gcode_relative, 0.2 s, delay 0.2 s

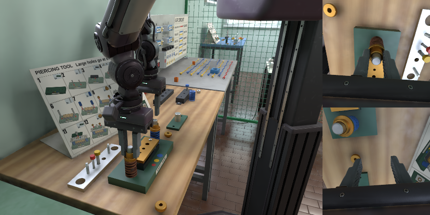R 327 -153 108, 0 0 -100, 85 -52 0, 52. L 406 71 97, 0 0 -100, 85 -52 0, 23. Base. Camera 422 571 427, -17 -90 -39, -98 19 0

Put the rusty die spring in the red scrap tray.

T2 G91 G1 X0.1 Y-0.4 Z16.9 A0.0 B0.0 C0.0 S0.0
